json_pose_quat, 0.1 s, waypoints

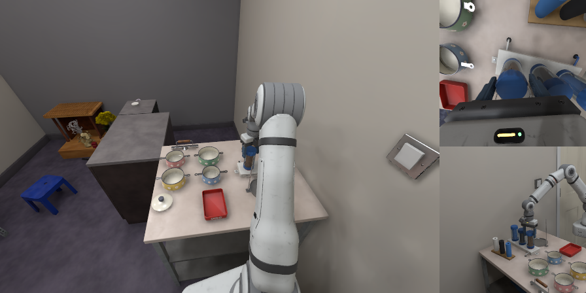R 597 -227 910, -1 0 -100, 14 -99 0, 70. Base. Camera 6 124 1491, 74 -23 -63, -30 -95 0
{"arm": {"position": [0.597, -0.227, 0.910], "rotation": [0.001, -0.997, -0.071, 0.003], "gripper": 0.070}, "base": [0.000, 0.000, 0.000]}

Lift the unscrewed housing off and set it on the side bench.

{"arm": {"position": [0.597, -0.226, 0.910], "rotation": [0.001, -0.997, -0.077, 0.003], "gripper": 0.049}, "base": [-0.001, 0.000, 0.000]}
